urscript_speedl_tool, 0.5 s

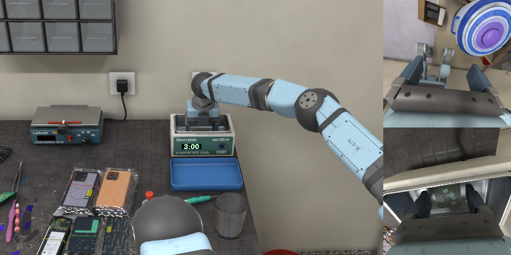R 58 839 1334, -1 99 15, 100 0 7, 73. L -14 546 391, 0 100 0, -7 0 100, 94. Camera 1657, 2 53 85, 100 -3 0

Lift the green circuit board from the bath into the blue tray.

speedl(in_tool([-0.002, 0.001, 0.013, 0.00, 0.00, 0.00]), a=5) # right
rq_move(57) # right
speedl(in_tool([0.000, 0.000, 0.000, 0.00, 0.00, 0.00]), a=5) # left
rq_move(0) # left
